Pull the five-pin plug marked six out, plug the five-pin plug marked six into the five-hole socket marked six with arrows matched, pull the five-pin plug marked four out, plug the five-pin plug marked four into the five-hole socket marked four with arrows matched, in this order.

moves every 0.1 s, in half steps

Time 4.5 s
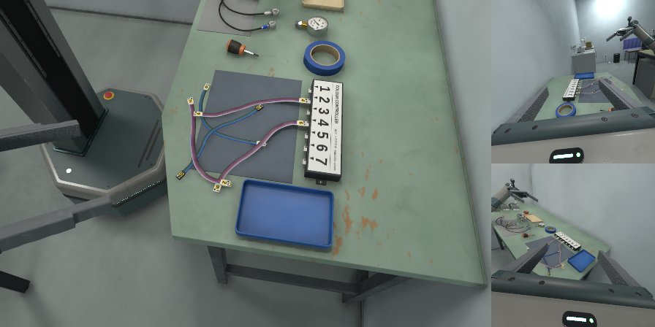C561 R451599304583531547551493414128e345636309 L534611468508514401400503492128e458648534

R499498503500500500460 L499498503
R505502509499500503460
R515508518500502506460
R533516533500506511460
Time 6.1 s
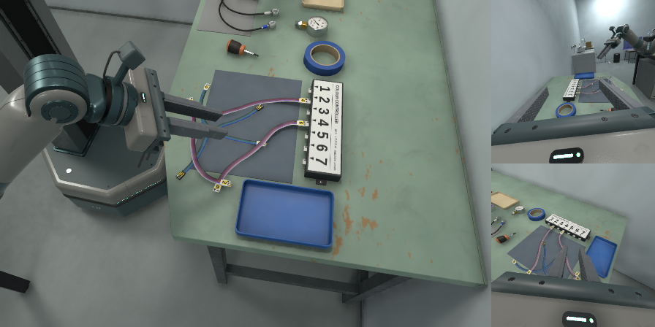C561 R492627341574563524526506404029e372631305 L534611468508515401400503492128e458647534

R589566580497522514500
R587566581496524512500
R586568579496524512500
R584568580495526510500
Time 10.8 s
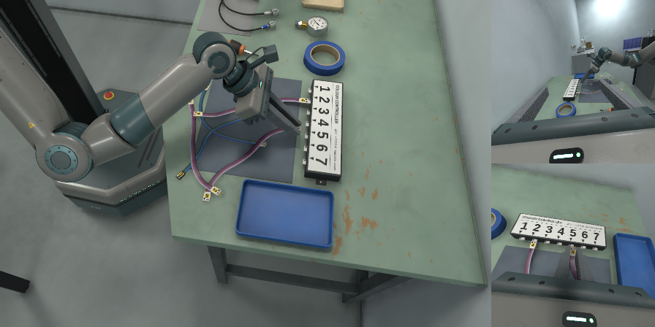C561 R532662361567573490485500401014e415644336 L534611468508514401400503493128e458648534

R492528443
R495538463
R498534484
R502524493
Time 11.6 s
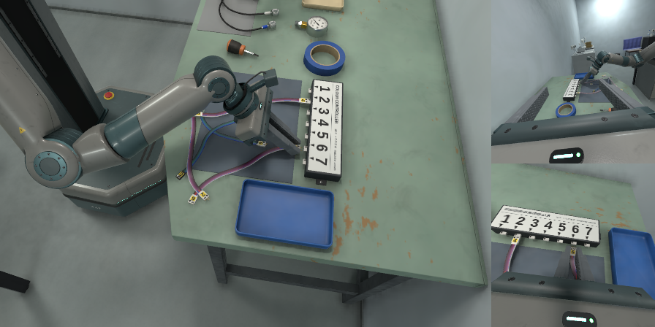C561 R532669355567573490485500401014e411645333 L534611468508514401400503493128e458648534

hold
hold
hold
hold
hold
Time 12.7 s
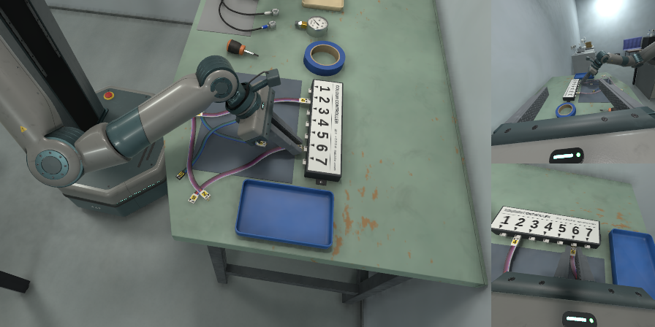C561 R533669355567574490485500401014e412644334 L534611468508514401400503493128e458648534

R519498495
R522498496
R521498494
R516498496
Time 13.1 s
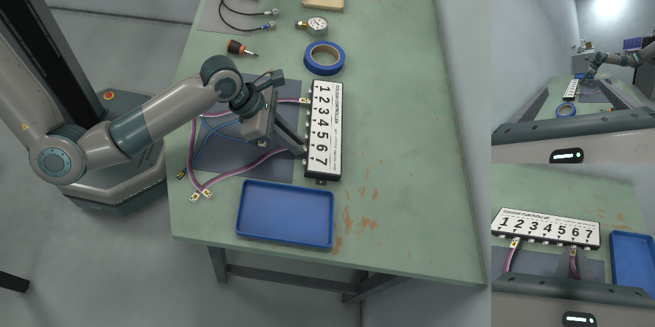C561 R535669354566574490485500401014e414644334 L534611468508514401400503493128e458648534

R509498497
R504498499 L499500498
R499498498
R496498499
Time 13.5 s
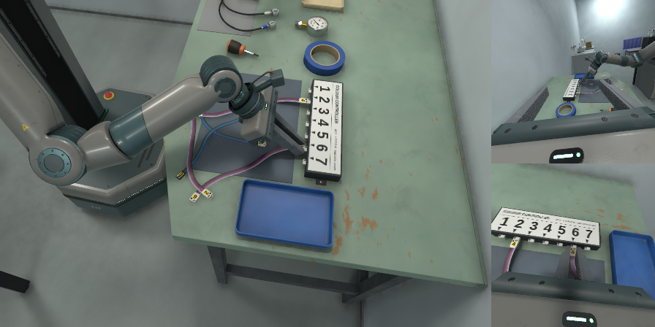C561 R535669354567574490485500401014e413644334 L534611468508514401400503492128e458648534

hold
L496498501
hold
R496498501
hold
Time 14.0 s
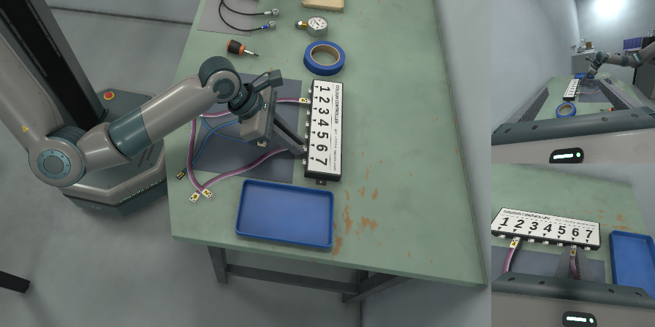C561 R535669354567573490485500401014e412644334 L534612468508514401400503493128e458648534

hold
R496498501500500500514
hold
hold
hold
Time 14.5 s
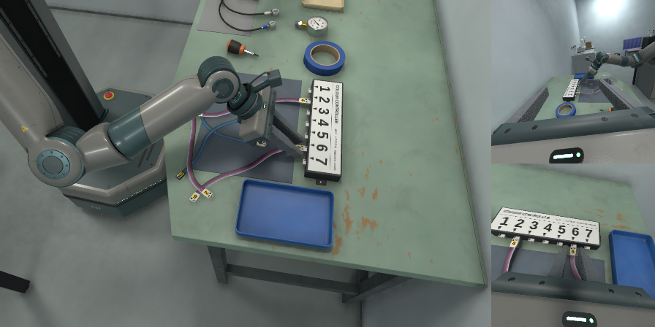C561 R534669354567573490485500401028e412644334 L534611468508514401400503493128e458648534

R496494499
R490488502
R478476504
R465462509
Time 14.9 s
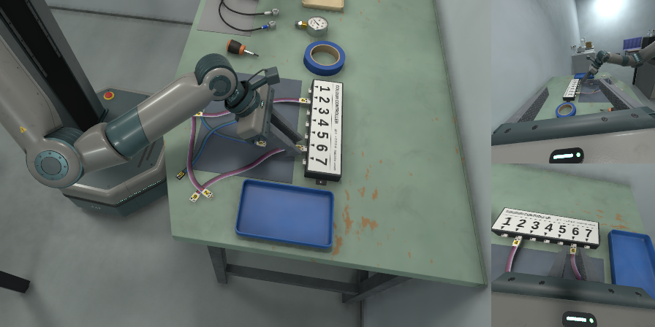C561 R532667355567573490485500401028e412644333 L534612468508514401400503493128e458648534

R455450523
R454442542
R460448566
R476458585
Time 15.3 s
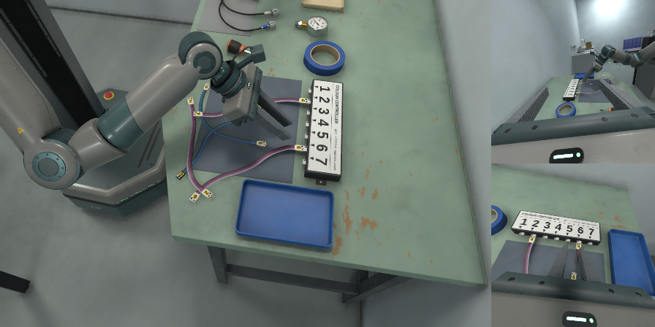C561 R526660360568573490485500401028e411644332 L534611468508514401400503493128e458648534

R489472600
R502484606e551504558
R510492605e555490546
R515500601e558472530
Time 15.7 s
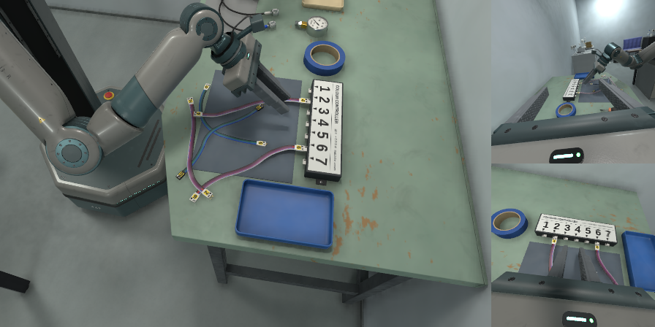C561 R526657379567573489485500401028e418645340 L534611468508514401400503493128e458648534

R518504591e557464516
R519508574e550462509
R517510553e539470509
R515510535e526482507 L497496499
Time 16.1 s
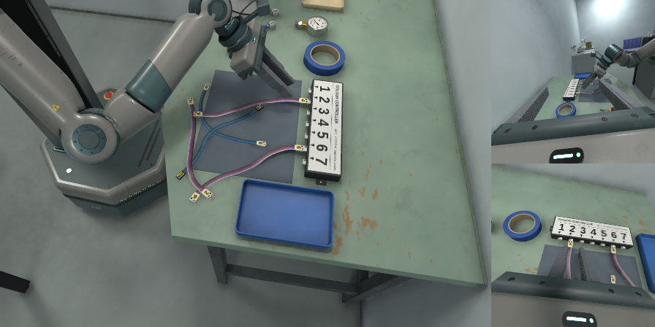C561 R530658390567573489485499401028e426639343 L534612468508514401400503493128e457648534

R511508517
hold
R501500502
hold
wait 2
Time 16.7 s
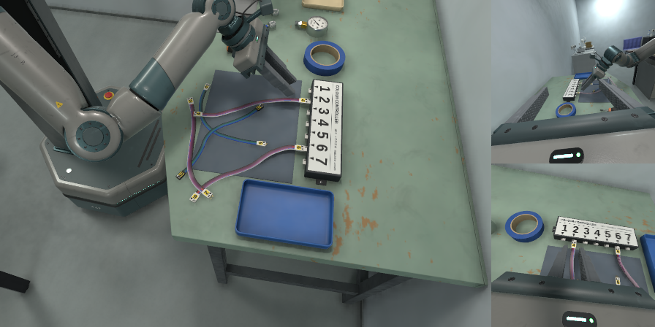C561 R531659392567573490485500401028e428638343 L534611468508514401400503493128e458648534

hold
R495496498
hold
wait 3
R506506498
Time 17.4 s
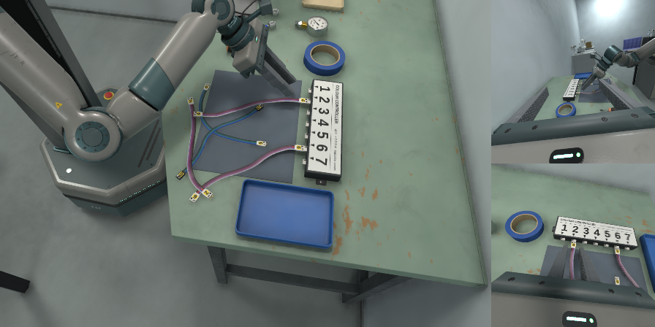C561 R530659392567573490485500401028e428638343 L534611468508514401400503493128e458648534

R514514497
R523524494
R530532493
R530534493
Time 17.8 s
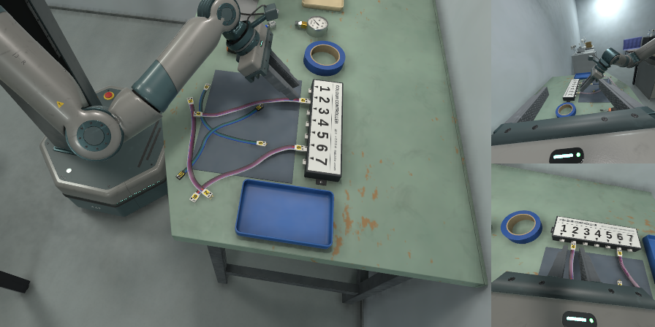C561 R534663391567573489485500401028e428639344 L534611468508514401400503493128e458648534

R530532493
R524528496
R519522495
R514516497501500497500
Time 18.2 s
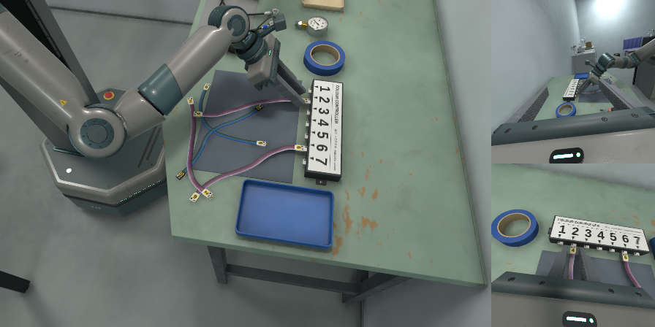C561 R538668390567573490485500401028e429639346 L534611468508514401400503493128e458648534

R509510497
hold
hold
hold
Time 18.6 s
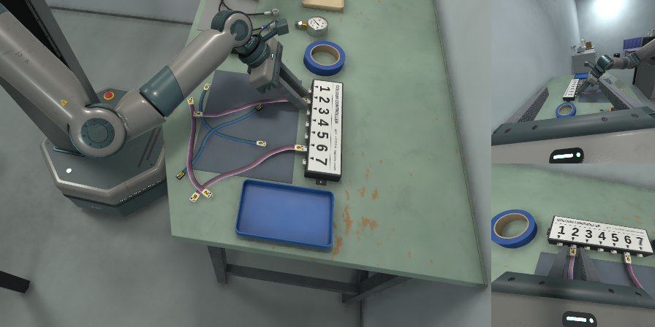C561 R540669390568573490485500401028e429640346 L534611468508514401400503493128e458648534

R497498499500500500472
hold
hold
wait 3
R494498500
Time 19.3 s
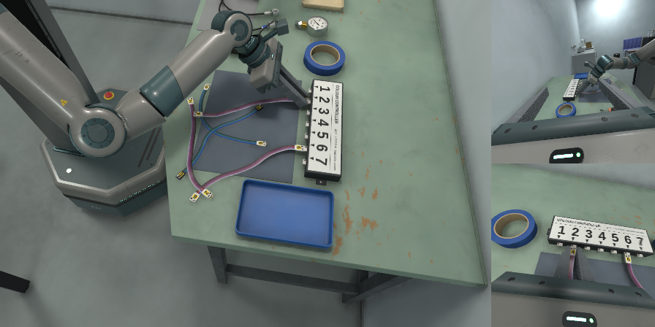C561 R540669390568573490485500401014e429640346 L534611468508514401400503493128e458648534

R489498500e501494496
R484498502e500494494
R479496501e499494492
R480490503
